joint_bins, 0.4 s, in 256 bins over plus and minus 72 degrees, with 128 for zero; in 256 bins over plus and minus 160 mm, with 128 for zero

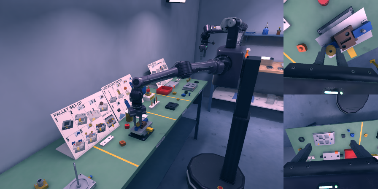R joints 15 130 3 121 -84 44 120, 333 -387 380, 0 0 -100, 0 100 0, 110. L joints 101 60 -134 46 -67 27 -138, 474 626 108, 0 0 -100, -60 -80 0, 28. Torso joints 837. Base. Camera -106 1502 766, 48 -78 -39, -85 -52 -2

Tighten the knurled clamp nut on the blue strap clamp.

128 128 128 128 128 128 128 255 127 129 130 128 127 127 98 100 128 128 128 128
